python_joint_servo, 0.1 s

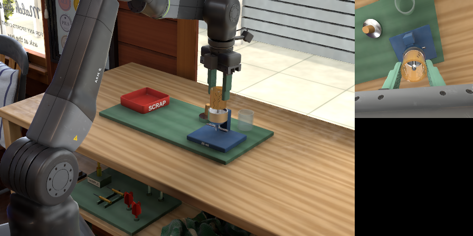R joints -26 41 63 0 76 -164, 611 198 158, 0 0 -100, 17 -98 0, 44. Torso joints 437. Base. Camera -195 -1047 754, 44 80 -41, 88 -47 1
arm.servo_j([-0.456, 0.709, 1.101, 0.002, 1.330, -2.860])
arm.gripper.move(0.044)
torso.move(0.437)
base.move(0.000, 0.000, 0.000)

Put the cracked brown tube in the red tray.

arm.servo_j([-0.458, 0.681, 1.046, 0.002, 1.412, -2.858])
arm.gripper.move(0.034)
